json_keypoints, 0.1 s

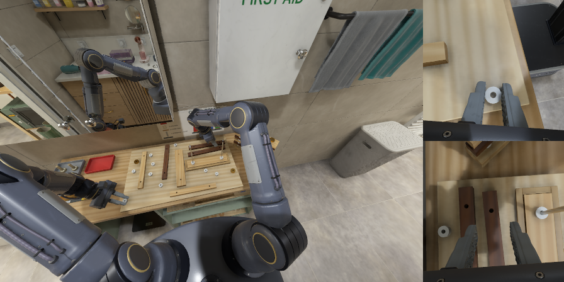R 576 -142 99, 1 -42 -91, -100 -3 0, 40. L 355 356 29, -14 -56 -82, -97 25 0, 19. Base. Camera 50 -14 742, 63 -13 -76, -20 -98 0
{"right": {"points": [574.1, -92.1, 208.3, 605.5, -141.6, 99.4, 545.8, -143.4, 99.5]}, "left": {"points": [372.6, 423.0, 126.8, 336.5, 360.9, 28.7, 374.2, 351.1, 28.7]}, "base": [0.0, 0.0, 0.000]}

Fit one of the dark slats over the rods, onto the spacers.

{"right": {"points": [573.8, -91.5, 201.6, 606.7, -140.5, 92.9, 547.1, -143.5, 92.6]}, "left": {"points": [372.5, 422.7, 126.9, 340.2, 359.7, 28.8, 370.4, 351.9, 28.8]}}
